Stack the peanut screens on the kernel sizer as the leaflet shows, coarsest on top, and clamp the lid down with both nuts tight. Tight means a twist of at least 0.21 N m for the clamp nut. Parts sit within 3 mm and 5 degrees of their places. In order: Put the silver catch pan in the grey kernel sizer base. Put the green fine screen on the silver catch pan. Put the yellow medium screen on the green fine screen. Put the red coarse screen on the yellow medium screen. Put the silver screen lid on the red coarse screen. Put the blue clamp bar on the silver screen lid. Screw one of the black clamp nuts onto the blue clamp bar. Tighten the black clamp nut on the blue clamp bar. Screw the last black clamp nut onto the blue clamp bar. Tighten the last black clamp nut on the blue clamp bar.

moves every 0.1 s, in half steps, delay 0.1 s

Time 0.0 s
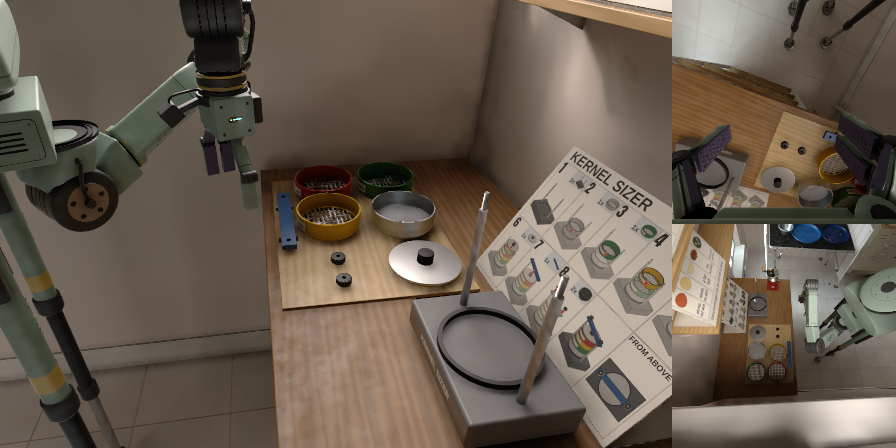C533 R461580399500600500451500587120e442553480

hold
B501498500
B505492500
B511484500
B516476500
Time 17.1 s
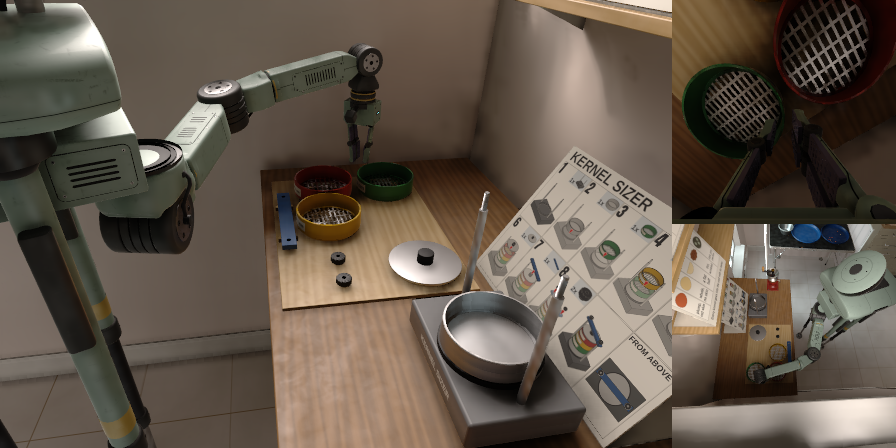C533 R516624533500600500411500546020e439578489

hold
R502510499
R500526500
R500542500
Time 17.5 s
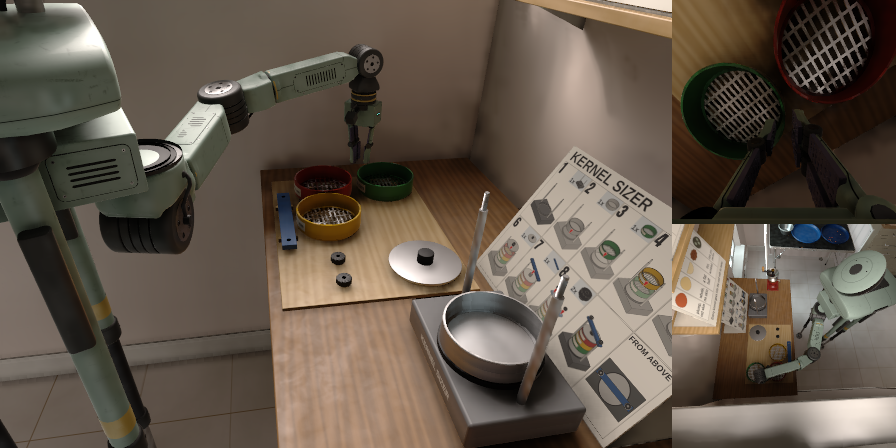C533 R517626533500600500411500545020e439579490

R500550500
R502546499
R500534500
R500516500
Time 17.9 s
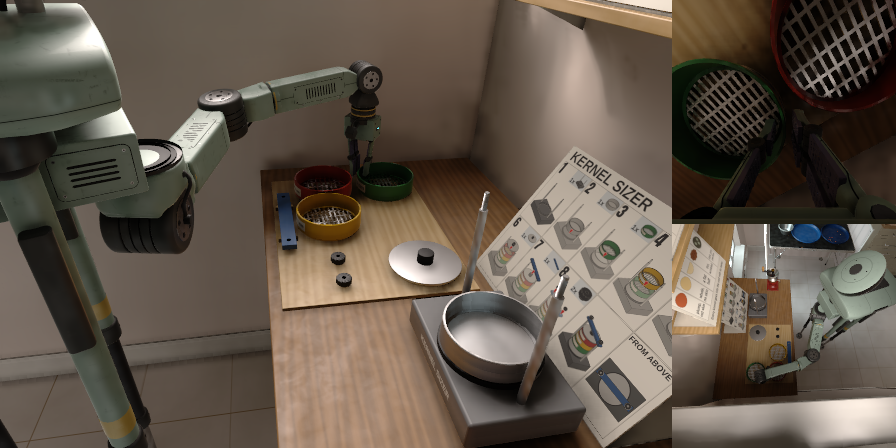C533 R517636533500600500411500545020e438584490

R500506500
hold
hold
R500500500500500500480
hold
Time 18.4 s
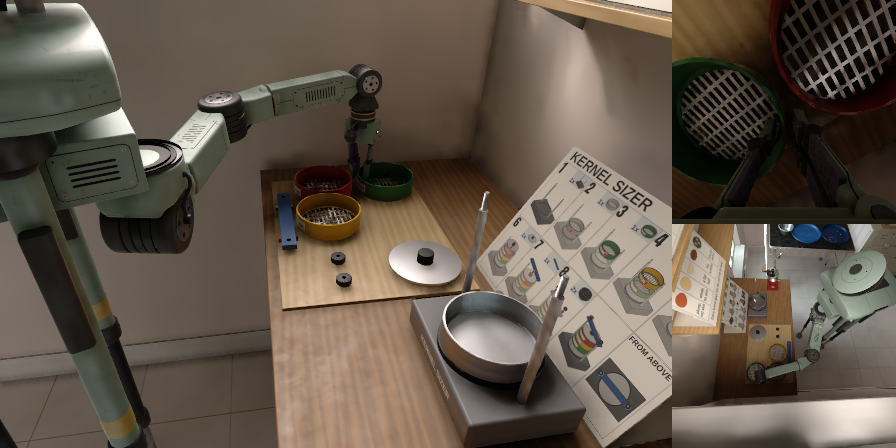C533 R517636533500600500411500545020e437584491

hold
hold
hold
hold
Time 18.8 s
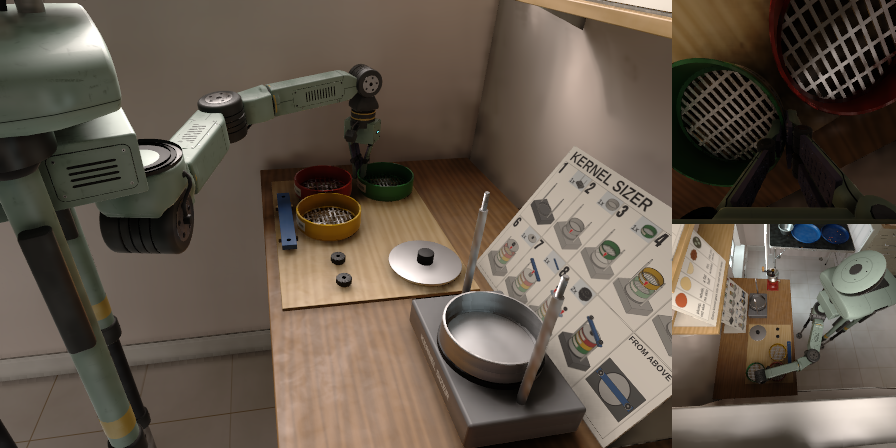C533 R517636533500600500411500545003e437584491

hold
hold
R498498501
R498484501
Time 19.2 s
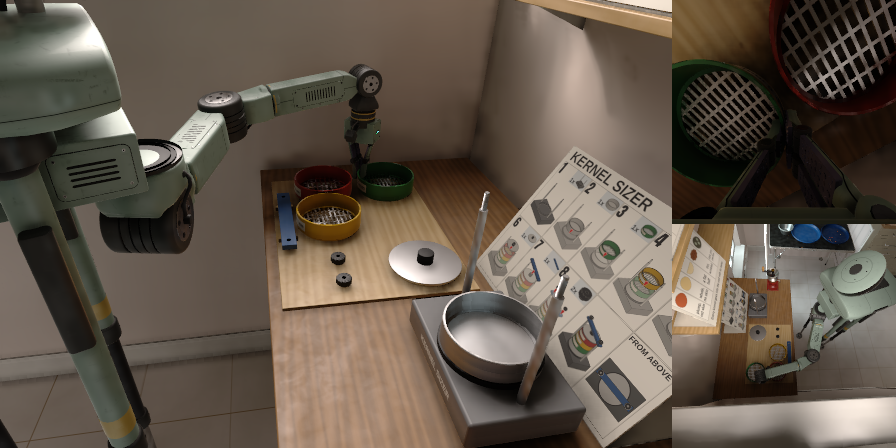C533 R517636533500600500411500546003e437584491

R500464500
R501438493
R498416483499500498500
R495424453
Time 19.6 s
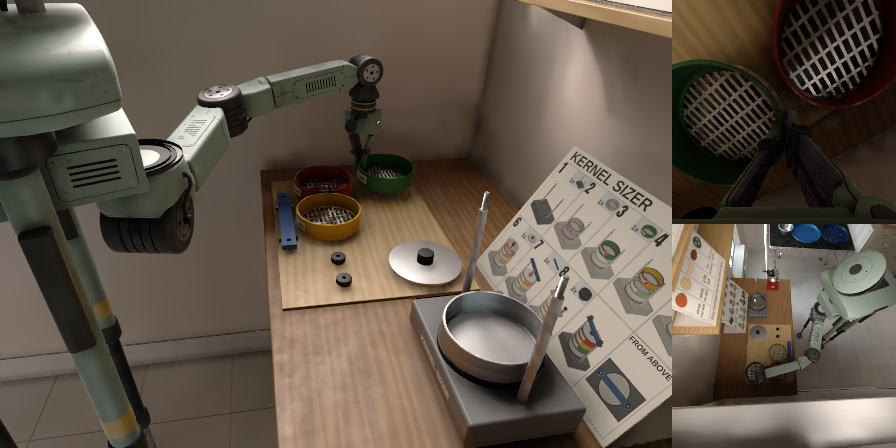C533 R516625532500600500411500545003e438578490

R491446419
R489468396
R487480388
R487486388
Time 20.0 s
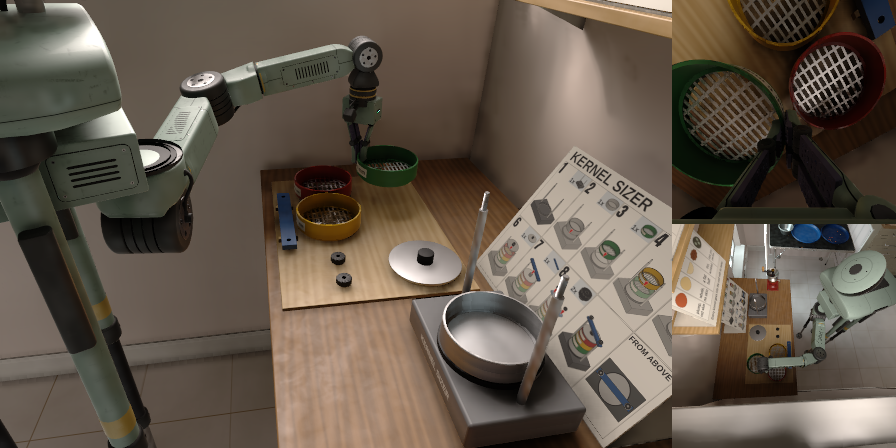C533 R514617512500600501411500545003e428574489

R488486385497498499500
R489486387
R489486387
R488486385
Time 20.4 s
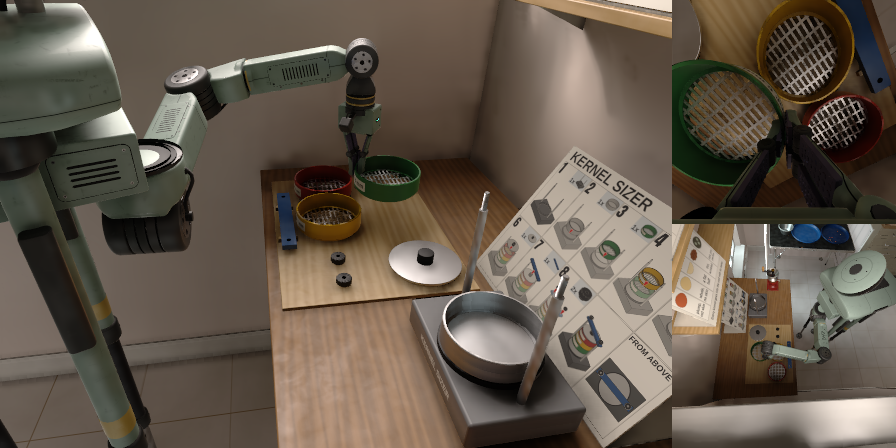C533 R512614488501600502411500545003e423571489

R489486387
R489486387
R488486385
R489486387
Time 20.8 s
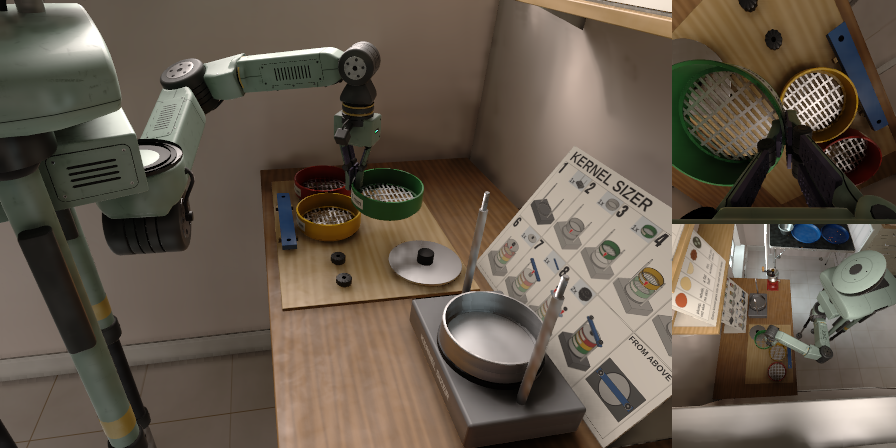C533 R509611465500600501410500545003e423567488

R490486386
R489486385
R488486385
R489486385497498499500
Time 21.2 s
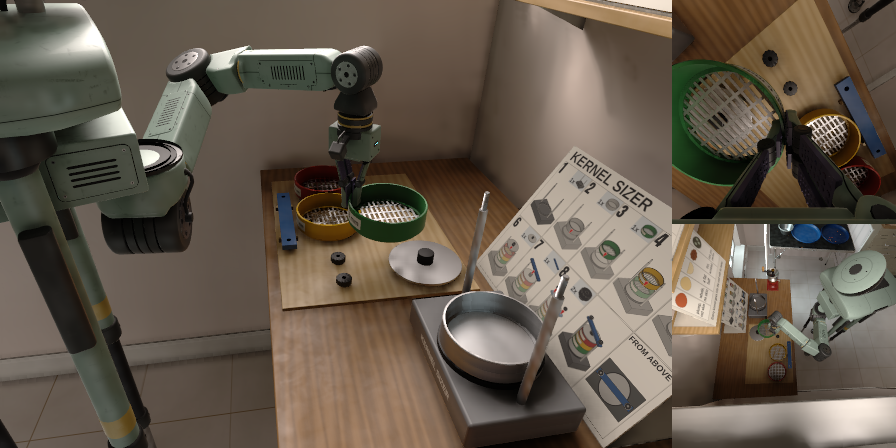C533 R507608441500600501410500545003e430561486

R490484386
R489486385e567488487
R490486386e578496486
R495488386e595504480
